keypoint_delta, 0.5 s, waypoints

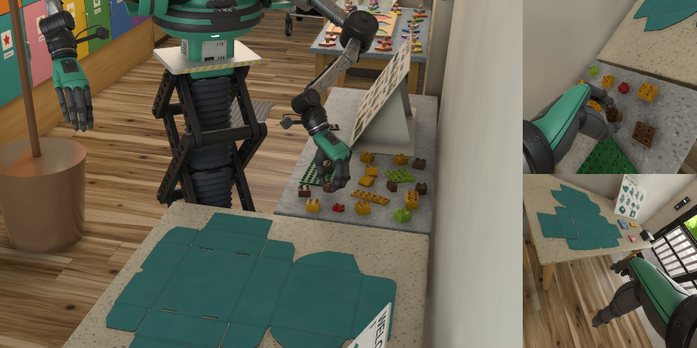R -412 603 1537, 0 100 0, 44 0 -90, 96, tips 15 -12 123, 21 106 124, 4 106 125, -13 107 122, -28 104 102. L 191 809 1611, -1 100 0, -76 0 65, 23, tips 15 -25 124, 24 -65 125, 7 -63 126, -9 -39 59, -21 -39 53. Base. Camera 843, 1 44 90, 100 -2 0

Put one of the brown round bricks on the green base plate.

R500499500 L486470586502500473490500511t503469489i497516495m498515494r499499498l500498498 B500500499
